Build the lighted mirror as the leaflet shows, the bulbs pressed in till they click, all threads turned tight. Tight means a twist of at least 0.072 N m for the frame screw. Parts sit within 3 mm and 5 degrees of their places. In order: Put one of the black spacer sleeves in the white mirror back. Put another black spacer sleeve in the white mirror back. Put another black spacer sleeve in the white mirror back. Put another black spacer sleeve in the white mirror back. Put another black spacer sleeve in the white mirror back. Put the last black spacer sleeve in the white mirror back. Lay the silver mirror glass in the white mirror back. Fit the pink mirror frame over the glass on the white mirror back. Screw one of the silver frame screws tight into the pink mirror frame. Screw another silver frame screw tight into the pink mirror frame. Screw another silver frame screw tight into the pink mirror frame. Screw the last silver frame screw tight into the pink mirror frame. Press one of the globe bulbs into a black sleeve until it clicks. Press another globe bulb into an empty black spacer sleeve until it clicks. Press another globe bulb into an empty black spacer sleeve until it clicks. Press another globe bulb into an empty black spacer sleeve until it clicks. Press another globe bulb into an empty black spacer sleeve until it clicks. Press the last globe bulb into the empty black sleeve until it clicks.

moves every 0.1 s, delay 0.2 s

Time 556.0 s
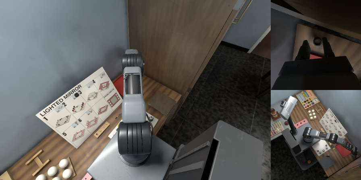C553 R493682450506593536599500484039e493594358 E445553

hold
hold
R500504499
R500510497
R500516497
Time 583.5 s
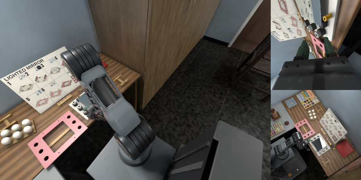C553 R419677339428562531553578467045e455564326 E445553

R477502448483503470500
R482501460487504477500
R488501472492503484500
R491502479494502488500
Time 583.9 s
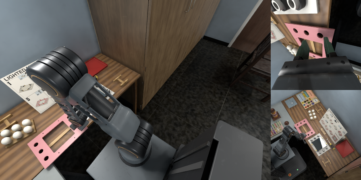C553 R409678317462592513578539451045e452552302 E445553

R491501480495502489500
R490500480496503489500
R488500475496503488500
R483501466494503485500
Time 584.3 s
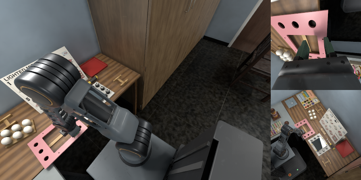C553 R405678308479598507581521446045e450552296 E445553

R483504465494503485500
R488509475496502491500
R494511488498501496500
R498507496
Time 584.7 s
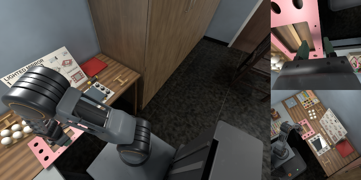C553 R399679295499600501581501441045e444556290 E445553

hold
hold
R501500501
hold
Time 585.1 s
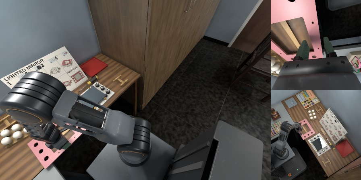C553 R398681293501600500580499441045e441559288 E445553

hold
R500500501
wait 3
R498509499500500501500
R497517499501500501500
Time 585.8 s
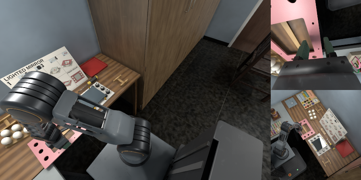C553 R398682293500600500580499441045e441559288 E445553

R497521499
R498518499
R499511499
hold
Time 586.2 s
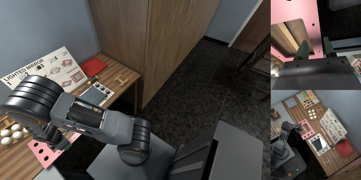C553 R397687293500600500580500441045e437563288 E445553

hold
R501500500500500500460
R501500501500500500460
R500500501500500500460
hold
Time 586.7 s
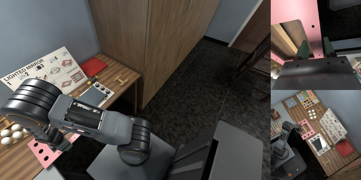C553 R397690293500600500580501441045e436565288 E445553

R500500500500500500460
R500500500500500500466
hold
hold
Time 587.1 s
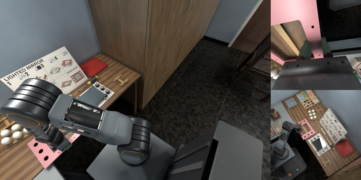C553 R397690293500600500580501441033e436565288 E445553

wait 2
R500491500
R501482503
R506474516
R513471531
R517470544
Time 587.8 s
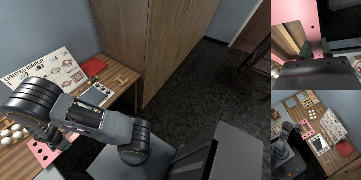C553 R397687293500600500580500441033e438563289 E445553

R520472550
R522477555
R523482558500499500500
R523490559
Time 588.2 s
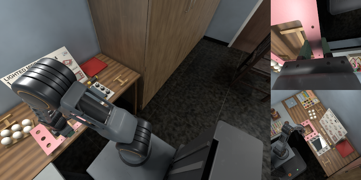C553 R403675310500600500580500441033e448554297 E445553

R523496560
R524501560
R524503560501499501500
R524505560
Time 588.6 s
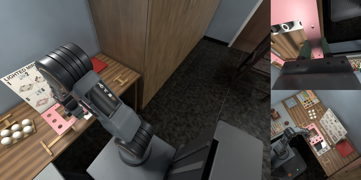C553 R413670334500600499581499441033e455552308 E445553

R523508560
R521510555
R518510548
R513511535501499500500
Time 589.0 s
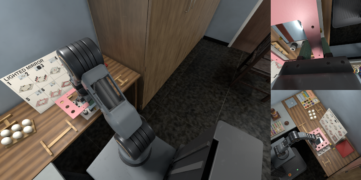C553 R423672359500600499582500442033e460556321 E445553

R508511521
R503507509
hold
hold
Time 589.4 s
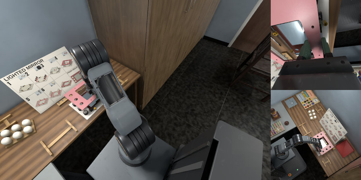C553 R429677374500600499582499443033e461562330 E445553

R500500500
hold
hold
R502501494501500501500
R505504487501500502500
